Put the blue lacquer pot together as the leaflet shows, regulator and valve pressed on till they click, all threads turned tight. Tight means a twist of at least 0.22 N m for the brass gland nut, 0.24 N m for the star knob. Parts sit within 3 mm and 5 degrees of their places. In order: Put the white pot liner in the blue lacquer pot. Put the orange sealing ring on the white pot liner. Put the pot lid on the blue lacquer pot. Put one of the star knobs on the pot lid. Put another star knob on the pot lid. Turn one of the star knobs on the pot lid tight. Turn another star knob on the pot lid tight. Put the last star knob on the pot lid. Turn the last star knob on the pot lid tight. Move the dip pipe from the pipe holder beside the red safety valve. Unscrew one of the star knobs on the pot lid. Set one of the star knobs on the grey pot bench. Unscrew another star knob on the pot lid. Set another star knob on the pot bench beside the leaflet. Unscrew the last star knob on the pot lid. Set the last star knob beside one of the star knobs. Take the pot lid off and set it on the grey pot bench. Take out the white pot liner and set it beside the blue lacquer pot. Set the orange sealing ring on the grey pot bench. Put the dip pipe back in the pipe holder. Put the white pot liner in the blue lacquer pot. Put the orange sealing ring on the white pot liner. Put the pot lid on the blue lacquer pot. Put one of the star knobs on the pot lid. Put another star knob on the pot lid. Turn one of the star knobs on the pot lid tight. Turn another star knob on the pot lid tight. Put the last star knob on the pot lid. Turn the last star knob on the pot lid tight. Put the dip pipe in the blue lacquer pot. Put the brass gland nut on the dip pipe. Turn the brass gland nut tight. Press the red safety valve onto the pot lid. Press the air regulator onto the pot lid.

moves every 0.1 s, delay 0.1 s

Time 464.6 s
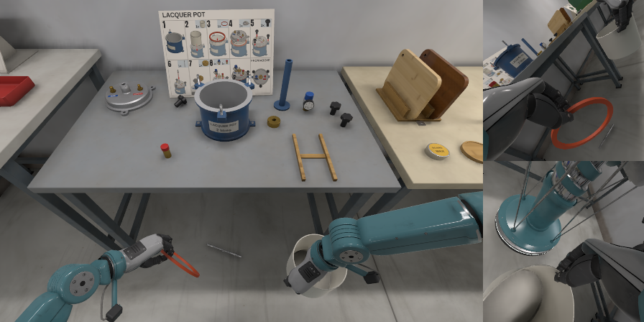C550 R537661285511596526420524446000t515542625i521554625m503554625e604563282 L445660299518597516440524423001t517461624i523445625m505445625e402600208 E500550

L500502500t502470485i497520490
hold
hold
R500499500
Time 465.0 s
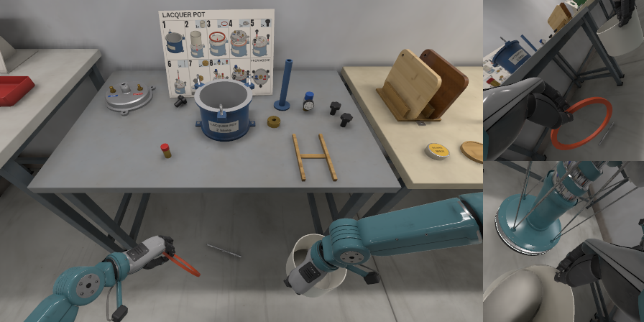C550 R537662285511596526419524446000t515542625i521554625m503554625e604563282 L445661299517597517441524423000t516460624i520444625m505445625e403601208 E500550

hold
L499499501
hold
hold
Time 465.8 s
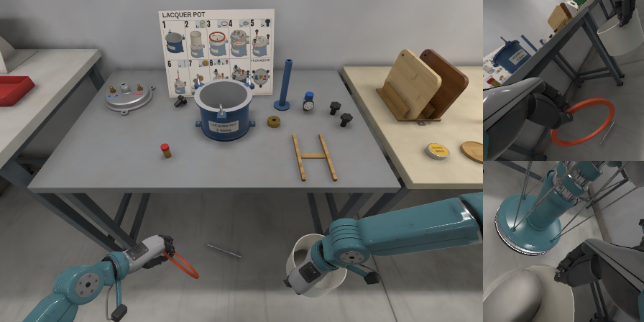C550 R537662285511596526419524446000t515542625i521554625m503554625e604563282 L445661299517597517441524423001t515461624i523446624m505444625e402601208 E500550

R500508500e503512498 L500508499499500500500i497519491e494504503
R500513500e506521497 L500514499e489508504
R501518500e507527497 L500519500e488512505
R500522500t503529485i498482491m501494497e506529498 L500521501t505470486i501521490e489514506
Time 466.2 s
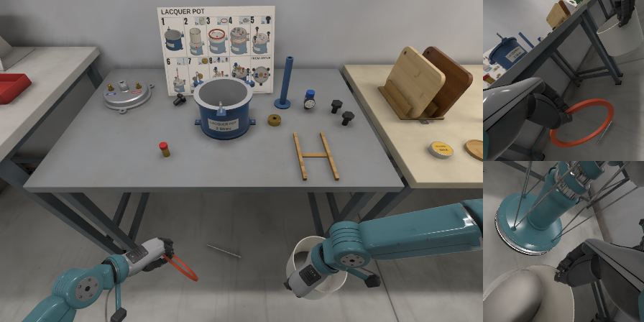C550 R537662283511596526419524446000t515542625i521554625m503554625e606565279 L445662297517597516441523423001t514460624i518445625m505445625e399599207 E500550

R500526500500500500500e504532498 L500526500e490515507
R500525499e504531499 L500526500e491515506
R500523500e504529500 L500524499e492516506
R500522500i495485493m500492497e504528501 L500521500e494516504
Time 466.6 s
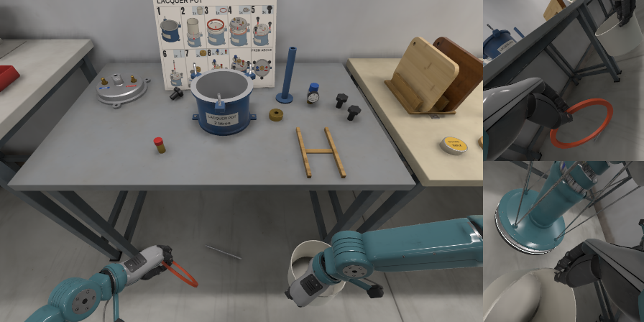C550 R537663278511596526419524446000t515542624i525552625m504555625e607569274 L445663292517597516441523423001t514461624i519445625m505445625e395596205 E500550

R500522500e504528500 L500521500e495516504
R500520500e504526500 L500520500e495516504
R500520499t505529486i498482492e504526501 L500521500e495516505
R500521500e503527501 L500522500e495516505
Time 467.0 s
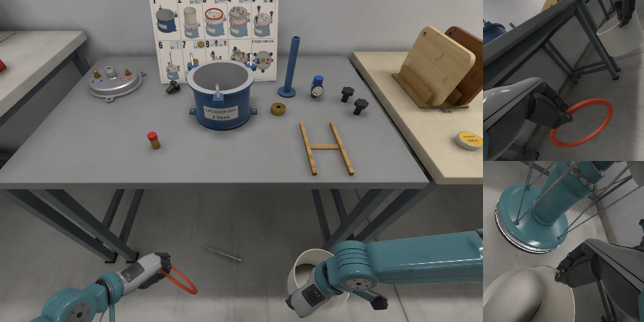C550 R537663272511596526419524446000t515542624i521554625m503554625e609570269 L445663286517597516441523423001t514461624i519445625m505445625e393592202 E500550

R500521500500500499500e504527501 L500521500e495516505
R500521500e504527501 L500521500e495516504
R500521500500500500500e504527501 L500521500499500500500e496516504
R500520500e504526500 L500520500e496516504
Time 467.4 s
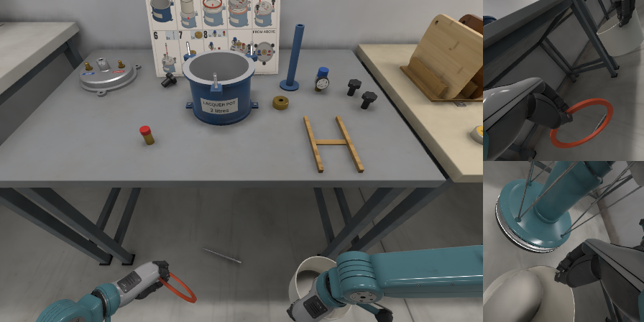C550 R537662267511596526419524446000t515542624i521554625m503554625e610571264 L445662281517597515441522422001t514461624i519445625m505445625e391589198 E500550

R500519500e504525500 L500519500e496515504
R500519500e503525500 L500520500e496515504
R500519500e503525501 L500519500e496515504
R500521500e503527500 L500520500e496515505
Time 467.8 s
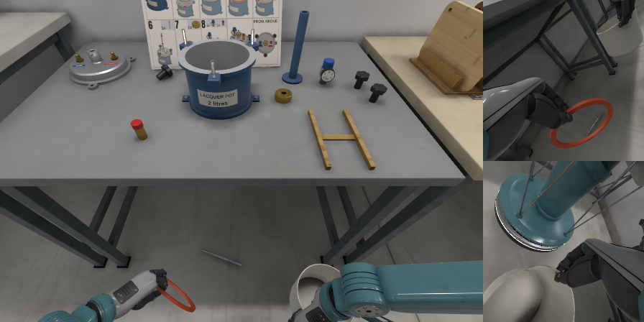C550 R537662263511596525419523446000t515542624i521554625m503554625e612574259 L445661277517597515441522422001t514461624i519445625m505445625e390588196 E500550

R500520500e503527500 L500520500501500500500e496515504
R500520500e504527499 L500520500e496515505
R500519501e504526499 L500519500e496515505
R500516501e504525498 L500517501e496514504
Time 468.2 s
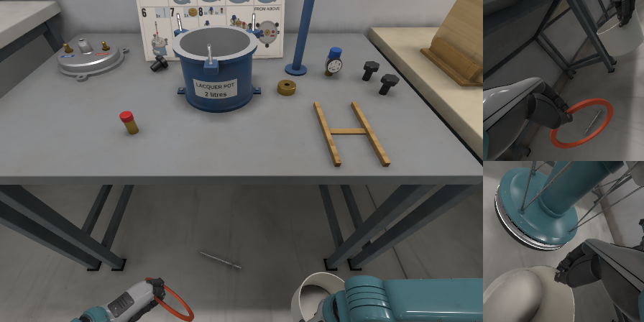C550 R537661257511596525419523446000t515542624i521554625m503554625e613576254 L445660271517597516441523423001t514461624i519445625m505445625e388584192 E500550

R500512501501500499500e504521498 L500512501e496511503
R500506500e503514496 L500506500501500500500e497506502
R500502500501500500500 Le498501501
R500500500 L500500500t503470485i501522489
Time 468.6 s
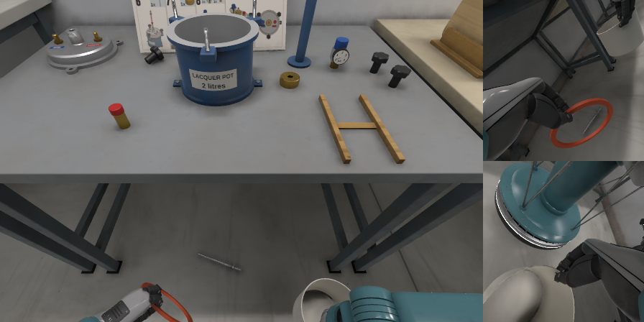C550 R537658254511596527419524446000t515542624i521554625m503554625e614576249 L445657268517597517441524423001t514461624i519445625m505445625e387582190 E500550

hold
hold
hold
E500498
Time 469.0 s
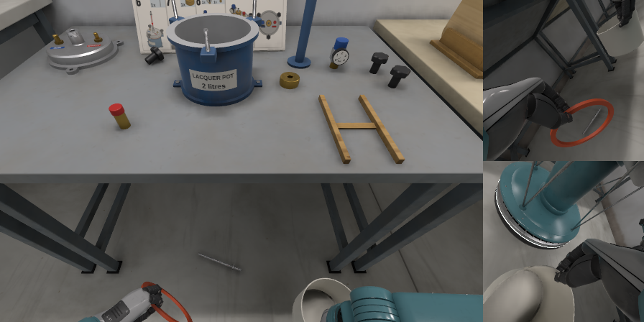C550 R537658254511596526419524446000t515542624i521554625m503554625e614576249 L445658268517597517441524423001t514461624i520445625m505445625e387582190 E500550

E500494
E500491
hold
hold
hold
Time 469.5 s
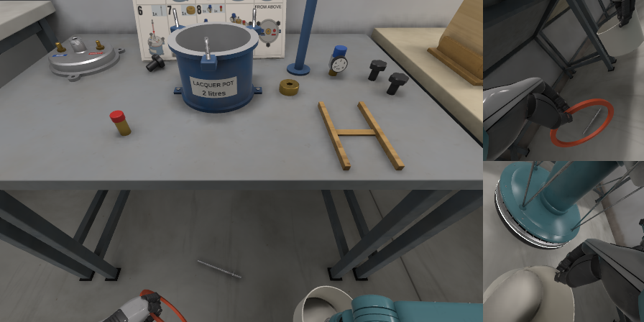C548 R537659254511596526419524446000t515542624i521554625m503554625e614577249 L445658268517597517441524423001t514461624i520445625m505445625e387583190 E500548

hold
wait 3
R504503498500502500500 L501506501500499501500t504471486i500521490
R507506496500504500500 L501512503500497502500
R512510494500507499500 L503519505500496503500t503472487i500519491m500511495
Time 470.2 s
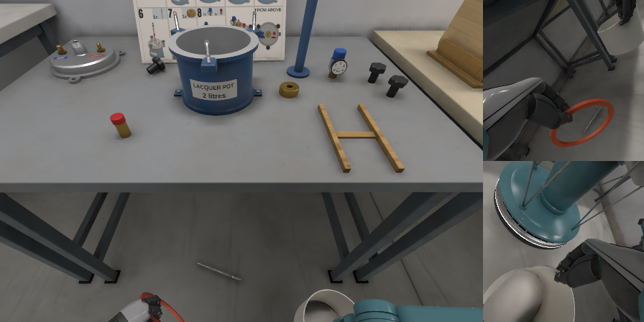C548 R539660253511596526418524448000t515542624i521554625m503554625e615577247 L445661268516597517442523422001t514461624i520445625m505445625e390585189 E500548

R515513492501509500500 L503525507500495503500
R519517490501511500500 L504532509500494504500t503473488i500518491m500510495
R521519488500512500500 L504536510499494505500
R521522488500513500500t503528486i498481490m501493496 L505537510499493506500t504474488i502520490
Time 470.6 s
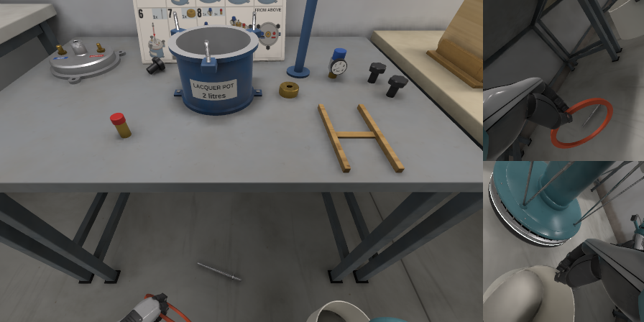C548 R546667249515596524411524462000t515542624i521554625m503554625e619576240 L447674272509598517447519417001t514461624i516445624m504445625e401594189 E500548

R520524488501513500500 L505538510500493506500i503521490m501508496
R519526487501513500500 L506538509500493506500
R518528487500514500500 L505538510500493505500t503473488i500517492
R516531487500514500500 L505538510500492505500i498515493
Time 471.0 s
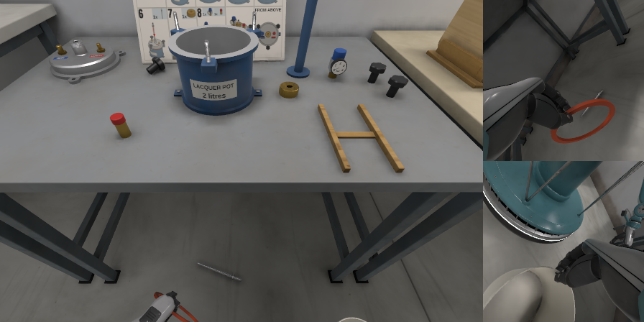C548 R555678244520596521405524480000t515542624i522553625m504554625e620578231 L449690276499598517455515412001t514461624i523446624m504444625e418603193 E500548

R513533487500513500500 L505537510500493506500i497513494m500510495
R511534487501512499500 L505533509499494505500
R509535487501512499500 L504528508499495504500i499516493
R507537487500511500500 L503521506500496504500
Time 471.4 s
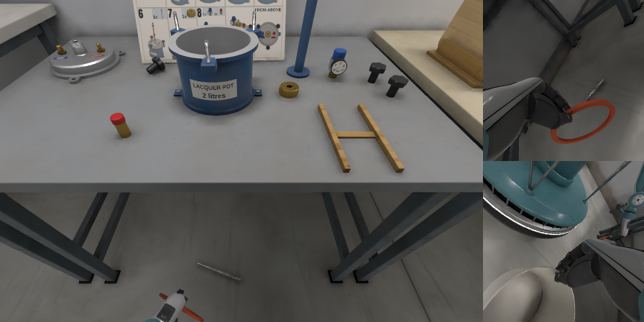C548 R560693238523596517403524498000t515542624i522553625m504554625e615585222 L450704280491598516462512408001t513461624i520445625m503444625e432609202 E500548

R505537488500510500500 L503515503500497503500
R503537489500510500500 L502508501t505474488i501519491m501509495
R502537489500509500500
R502533491501508499500
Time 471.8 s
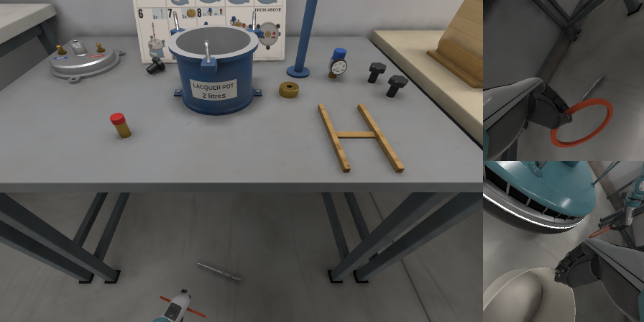C548 R561709233525596513404523512000t515542624i522553625m504554625e605594214 L451708281488598516464511407001t514461624i518445625m503445625e436610206 E500548

R502528492501507499500t504529486
R501521493500506499500 Lm502508497
R501515495500504500500
R500507498500502500500
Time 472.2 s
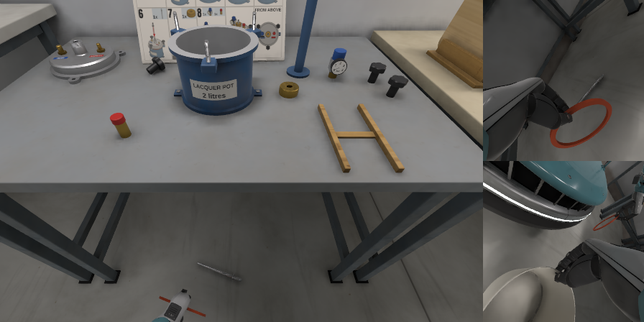C548 R562719230526596511405524521000t515542624i522553625m504554625e596600209 L451708281488598516464511407001t514461624i518445625m504445625e436610206 E500548

R500502499 Lt504474488m500509495
hold
R500500500500500499500
hold
